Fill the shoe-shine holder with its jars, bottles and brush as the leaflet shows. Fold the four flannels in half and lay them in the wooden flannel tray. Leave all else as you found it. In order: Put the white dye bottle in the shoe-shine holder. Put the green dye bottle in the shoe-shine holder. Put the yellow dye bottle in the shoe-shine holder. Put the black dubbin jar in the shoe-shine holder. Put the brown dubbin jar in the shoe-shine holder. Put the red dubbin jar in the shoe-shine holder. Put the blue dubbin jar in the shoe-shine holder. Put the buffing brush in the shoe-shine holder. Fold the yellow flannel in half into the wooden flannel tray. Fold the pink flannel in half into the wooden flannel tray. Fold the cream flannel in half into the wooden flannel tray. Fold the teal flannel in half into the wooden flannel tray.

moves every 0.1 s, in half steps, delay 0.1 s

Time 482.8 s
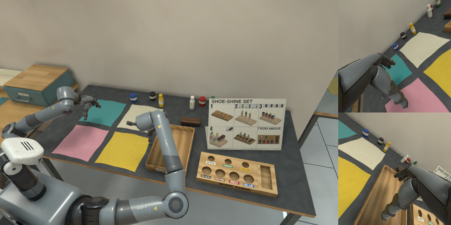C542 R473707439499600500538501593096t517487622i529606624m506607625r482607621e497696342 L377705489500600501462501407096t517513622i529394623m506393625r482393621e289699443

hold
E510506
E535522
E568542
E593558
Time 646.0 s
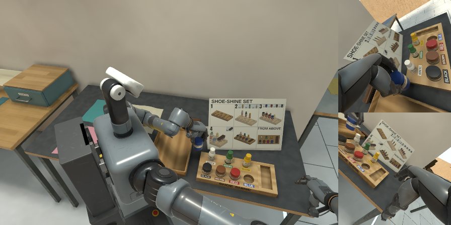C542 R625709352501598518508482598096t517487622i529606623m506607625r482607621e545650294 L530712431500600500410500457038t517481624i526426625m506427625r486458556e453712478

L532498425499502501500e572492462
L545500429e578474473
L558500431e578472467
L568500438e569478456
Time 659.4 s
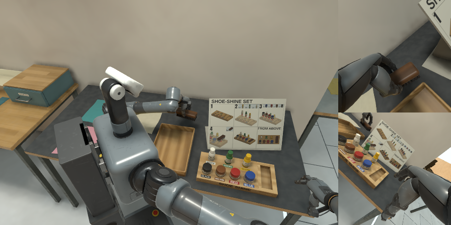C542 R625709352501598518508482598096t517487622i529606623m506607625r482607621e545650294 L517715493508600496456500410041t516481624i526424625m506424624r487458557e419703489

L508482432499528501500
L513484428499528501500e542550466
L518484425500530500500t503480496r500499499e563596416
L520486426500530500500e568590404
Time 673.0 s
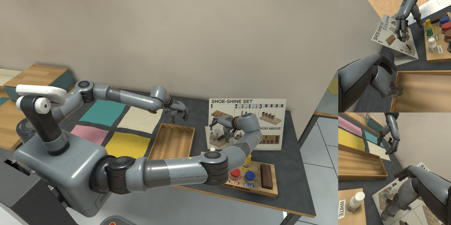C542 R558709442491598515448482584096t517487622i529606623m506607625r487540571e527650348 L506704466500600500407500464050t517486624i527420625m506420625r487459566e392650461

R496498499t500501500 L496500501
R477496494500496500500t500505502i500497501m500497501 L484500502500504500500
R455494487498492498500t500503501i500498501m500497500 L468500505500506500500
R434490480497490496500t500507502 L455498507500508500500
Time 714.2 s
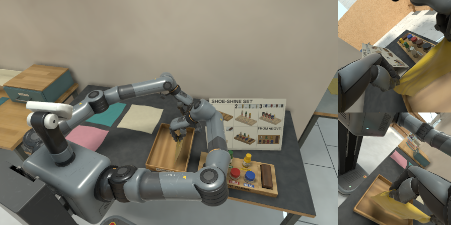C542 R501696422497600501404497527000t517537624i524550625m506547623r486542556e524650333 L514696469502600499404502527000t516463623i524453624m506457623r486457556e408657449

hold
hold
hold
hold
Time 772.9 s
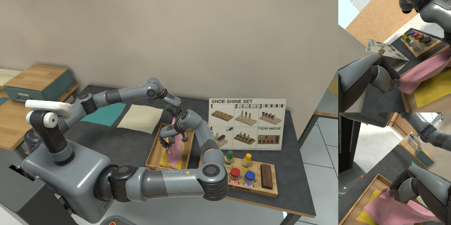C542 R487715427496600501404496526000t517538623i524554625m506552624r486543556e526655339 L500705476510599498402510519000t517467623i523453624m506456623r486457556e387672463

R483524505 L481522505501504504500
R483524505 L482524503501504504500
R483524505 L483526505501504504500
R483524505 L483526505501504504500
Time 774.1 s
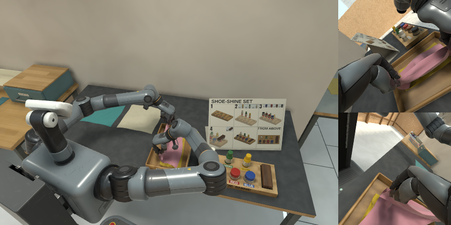C542 R477731430496600501404496526000t517538623i524554625m506552624r486543556e527661346 L490721479503600499403503525000t517467623i523453624m506456623r486457556e380678465

R498502500
hold
hold
hold
hold
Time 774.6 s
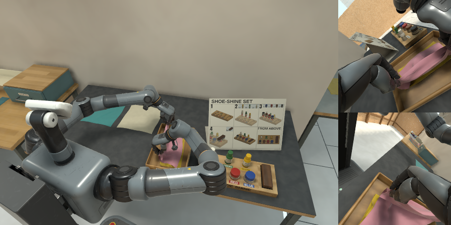C542 R477731430496600501404496526000t517538623i524554625m506552624r486543556e527662347 L490722479502600499403502526000t517467623i523453624m506456623r486457556e380678465

L502500500
R502502500 L506504499
R506504497 L510510496
R508508497 L513516494
R508508497 L515518494
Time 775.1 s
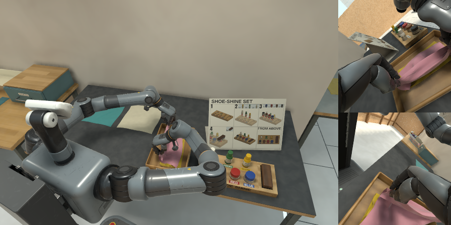C542 R477732430496600501404496526000t517538623i524554625m506552624r486543556e527662347 L491723479502600499403502526000t517467623i523453624m506456623r486457556e382678465

R508510497 L515520494502502500500
R508510497 L517520493
R508510497 L517522493
R508508499 L517522493
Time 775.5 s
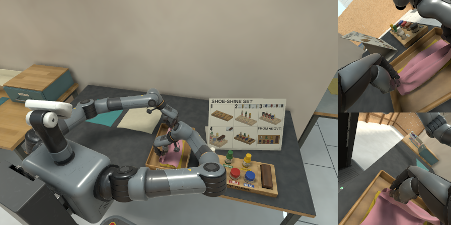C542 R479734429496600501404496526000t517538623i524554625m506552624r486543556e527662346 L495728478502600500404502527000t517467623i523453624m506456623r486457556e385680463

R508508499 L515522494
R506508497 L515522494
R506510497 L512522496
R504512499 L509524495
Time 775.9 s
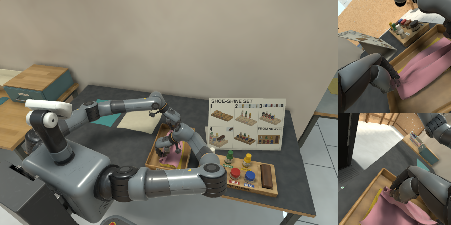C542 R481736429496600501404496526000t517538623i524554625m506552624r486543556e527663345 L498733476502600500404502527000t517467623i523453624m506456623r486457556e389682461

R500514500 L504526497e506504497
R494516499 L496526499
R490518500 L490524502
R488518502 L488524502
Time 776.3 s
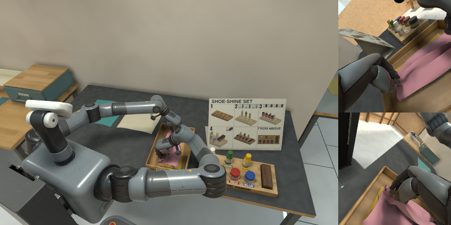C542 R480739429496600501404496526000t517538623i524554625m506552624r486543556e528664346 L499738476502600500404502527000t517467623i523453624m506456623r486457556e390683460

R486516504 L486522504
R485516504 L483520505
R485516504 L483518505
R486516504 L485514504
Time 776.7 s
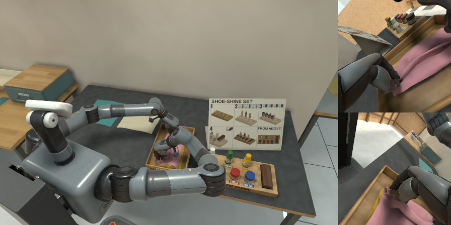C542 R477743429496600501404496526000t517538623i524554625m506552624r486543556e528666348 L495743477502600500404502527000t517467623i523453624m506456623r486457556e387686460

R490512502 L490512502
R494510501 L494510501
L496506501
hold
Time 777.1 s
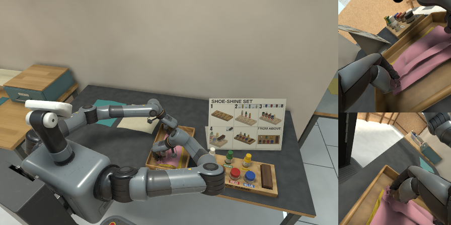C542 R475746430496600501404496526000t517538623i524554625m506552624r486543556e528668350 L494745477502600500404502527000t517467623i523453624m506456623r486457556e385688461

hold
R500500500
hold
R502500500t503528487i499484493m500487493 L500504500t504470488i499514493m500510493r500500501
R506500499t502517493i499492496m500495496r500499504 L504502499t502480494i500504498m500500498r500501504
R510502498t500502499i500501499m500503500r500499505 L506502499t501492499i501493501m500491501r500501505
R512502496t499491501i501510500m500512501r500497508 L508502499t500503500i501486501m500483501r500503507
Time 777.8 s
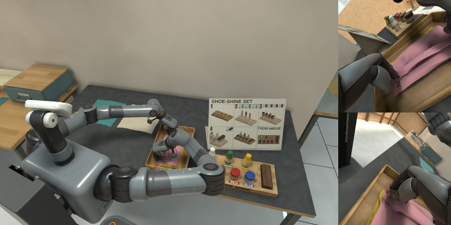C542 R476746430496600501404496526000t517538623i524554625m506552624r486543557e528668349 L494745477502600500404502527000t517466623i524452624m506455623r487458557e385688461

R512500496t499494501i500505500m500507501r500498507 L508502499t500500501i501488501m500488502r500502507
R512498498t499488501i501510500m500511501r500499505 L508500497t499507501i501486499m500486501r500501505
R512500498t500496500i500503500m500503500 L508500497t500503501i501491499m500495501
R510500496t500492500i501507500m500507500 L506500499t500509500i501488498m500493500r500499501
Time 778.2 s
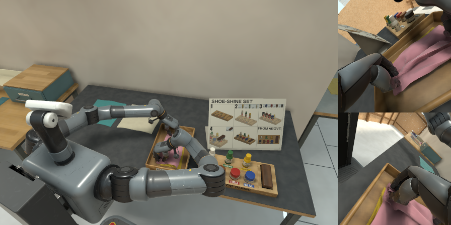C542 R478746429496600501404496527013t516532624i525562625m506562625r487540566e528668348 L495745477502600500404502527011t517466624i525439625m506440624r487460565e387688460

R510500496t500498500i500502500m500502500 L506500499t500506500i500497500m500498500
R512500496t500493500i501507500m500507500 L508500499t500511499i500496501m500493500
R512500498t500497500i500503500m500503500 L508500497i500500501m500496500
R512500498t500492500i501508500m500508500 L508500497t500512499i501494501m500491500
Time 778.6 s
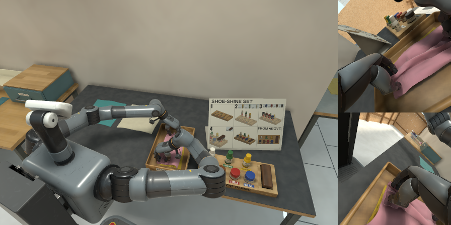C542 R481746428496600501404496527025t516526624i525568625m506568625r487540566e528667347 L497745476502600500404502527026t517474624i526431624m506434624r487460566e389687459

R510500498t500489500i501510500m500510500 L506500499t500507500
L504500499t500502500
Rt500492500
hold
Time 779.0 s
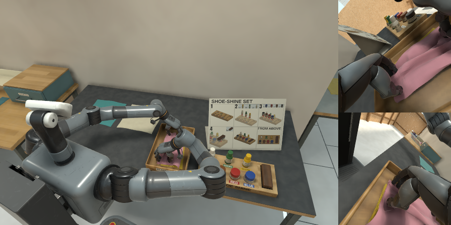C542 R483746428496600501404496526045t516516624i526578625m506578625r487540566e528667346 L498745476502600500404502527042t517484623i526425625m506426624r487459566e390687459

Rt501497500
Lt500499501i500502500m500501501
L504492497500500502500t500495501i500505500m500505501
L509484495501500504500m500505500
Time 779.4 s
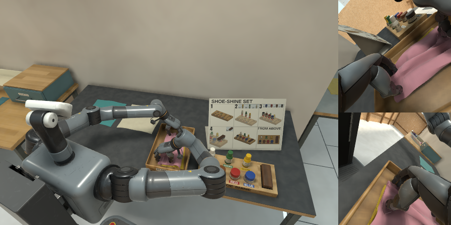C542 R483746428496600501404496526051t517512623i527580625m506580625r487540566e528667346 L498745476502600500404502527040t517482623i526426625m506426625r487459566e390687459

L509476495501500506500t500497500i500501500m500502500
L499474496501500508500t501486497i499507498m500507497r500500499
Rt500501500 L484480500503500508500t500498500i500501500m500501500r500500501
L468490503504500510500
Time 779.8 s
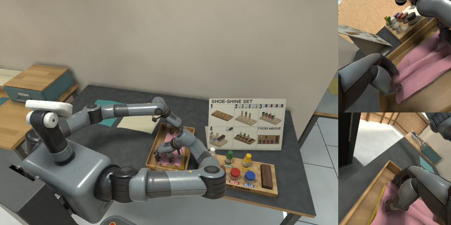C542 R483746428496600501404496526051t517512623i527580625m506580625r487540566e528667346 L499740475497600501404497527025t517473623i525432624m506432624r487459566e393684458

L466504503501500508500m500497501r500500501
L474516504501500506500
L486522502t500501500e492500503
L496520501
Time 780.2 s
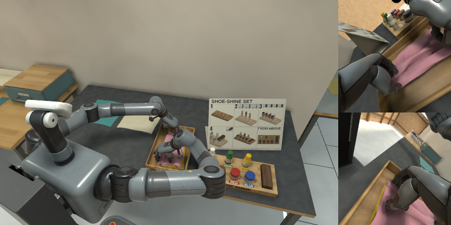C542 R483746428496600501404496526051t517513623i527580625m506580625r487540566e528667346 L492742476492600502404492527030t517476624i526431625m506430625r487460567e388684461

R500500498 L500514500
L502512498
Rt500501500
L500502500
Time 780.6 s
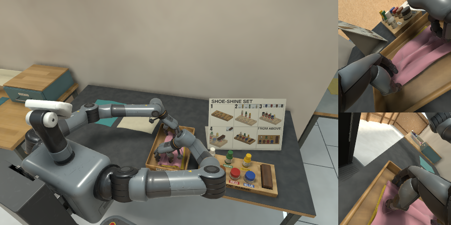C542 R483746428496600501404496526051t517513623i527580625m506580625r487540566e528667346 L492745476492600502404492527030t517476624i526430625m506430624r487460567e388684460

hold
hold
R506498499501500504500 L506500499
R514498498501500506500 L514500496
R518500497 L519500495
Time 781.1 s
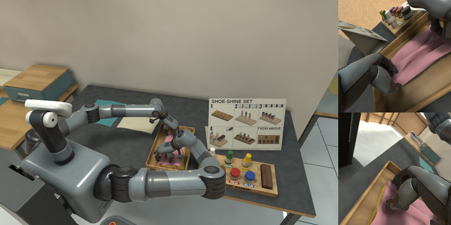C542 R483746428495600502404494526050t517513623i527580625m506580625r487540566e528667346 L493745476492600502404492527030t517476624i526431625m506430624r487460567e389685460

R515500496500500502500 L523500492
R515500496 L521500495
R515500496 L519500493
R514500496 L517500495
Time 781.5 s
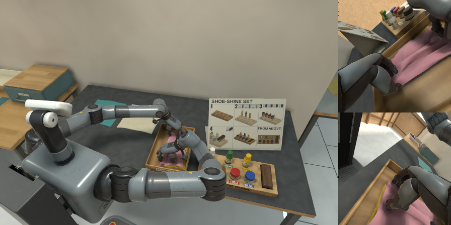C542 R487746427493600502404493526050t517514623i527580625m506580625r487540566e528667344 L498745474492600502404491527030t517476624i526431625m506430624r487460567e394684457

R512500496 L514500496
L508500499
R502500500t499499500
L500500500m500499501
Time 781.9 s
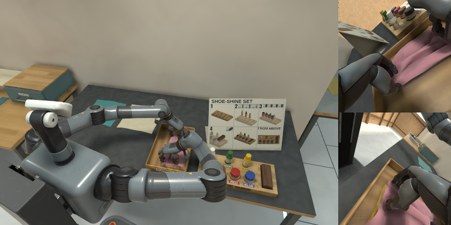C542 R489746426493600502404493527050t517514623i527580625m506580625r487540566e528667343 L500745474492600502404491527030t517476624i526431625m506430624r487460567e397684455

hold
R500498500 L500498500t500502500i500498500m500498501
R500488500 L500490500
R500476500 L500478500i500498500m500497500
R500464498 L498468500t500503500i500497500m500497500
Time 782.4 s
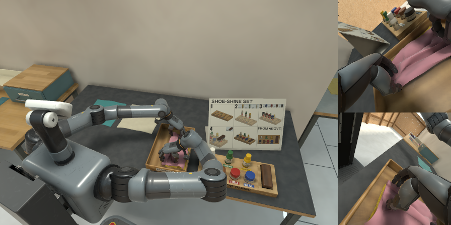C542 R489744427493600502404493526050t516513623i527580625m506580625r487540566e528666343 L500744474492600502404492527033t517478624i526429625m506429625r487460567e397684455

R502458498 L498462502500500498500t500501500i500498500m500499499
R508456497500500498500 L502462502499500496500t500504500i500496500m500497500
R511458494 L504462501497500494500t500502500i500499500m500499500
R515458494500500498500 L508462501497500492500t500505500i500496500m500496500
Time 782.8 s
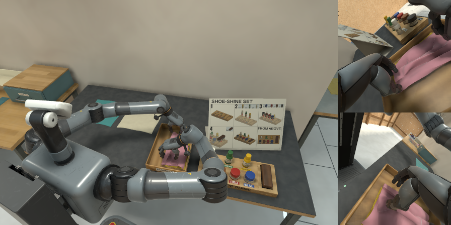C542 R490735426494600502404494527050t516513623i527580625m506580625r487540566e527663341 L501736474494600502404494527038t517480624i526426625m506426625r487460567e396681457

R519460493500500498500 L510464502499500492500t500502500i500499500m500499500
R521464493498500498500 L512466502499500492500t500504500i500496500m500496500
R523468492498500498500 L514472502497500494500t500501500i500499500m500498500
R519474493500500498500 L512480502497500494500t500503500i500496500m500496500
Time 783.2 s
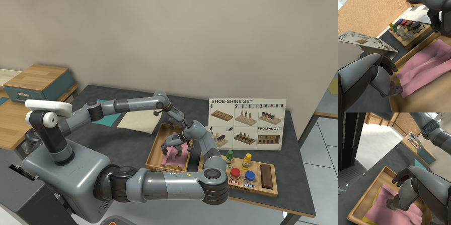C542 R494727424495600501404495527050t516513623i527580625m506580625r487540566e526659338 L503728474500600500404500527045t517484624i526423625m506423625r487460567e395679458

R514482496 L508486501
R506492497 L504492501i500498500
R502498500 Le502492500
hold
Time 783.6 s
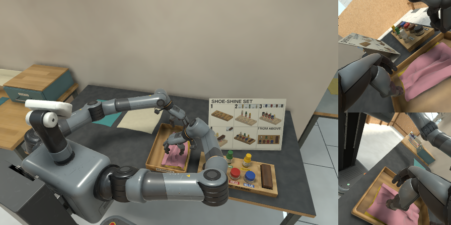C542 R497724423496600501404496527050t516513623i527580625m506580625r487540566e526657336 L505726474502600499404502527050t517486624i527420625m506420625r487460567e397678457

hold
R494514501t501501500m500499500e501498506 L498514500t500499500m500501500
R490532502t500503500i500498500m500498500 L494528501500500498500t500496500i500503500m500503500
R486548504t501506500i500497500m500497499 L492542501i500502500m500502500
